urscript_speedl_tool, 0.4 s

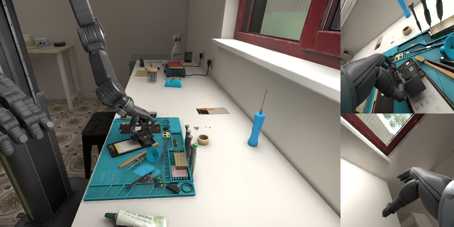R -172 131 187, 51 84 -19, 79 -55 -29, 81, tips 13 -10 103, 18 89 104, 3 90 105, -11 90 102, -24 88 86. L -96 396 620, 2 100 -2, -87 1 -49, 28, tips 12 -11 92, 13 -66 90, 5 -38 53, -9 -36 47, -18 -35 42. Base. Camera 1180, 1 45 89, 100 -2 0

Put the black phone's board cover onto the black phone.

speedl(in_tool([0.000, 0.000, -0.001, 0.00, 0.00, 0.00]), a=5) # right
rq_move(0) # right
set_thumb([0.000, 0.000, 0.000]) # right
set_index([0.000, 0.000, 0.000]) # right
set_middle([0.000, 0.000, 0.000]) # right
set_ring([0.000, 0.000, 0.000]) # right
set_little([0.000, 0.000, 0.000]) # right
speedl(in_tool([0.000, -0.001, 0.019, 0.00, 0.00, 0.00]), a=5) # left
rq_move(215) # left
set_thumb([0.000, 0.000, 0.000]) # left
set_index([0.000, 0.000, 0.000]) # left
set_middle([0.000, 0.000, 0.000]) # left
set_ring([0.000, 0.000, 0.000]) # left
set_little([0.000, 0.000, 0.000]) # left
set_base([0.000, 0.000, 0.000])
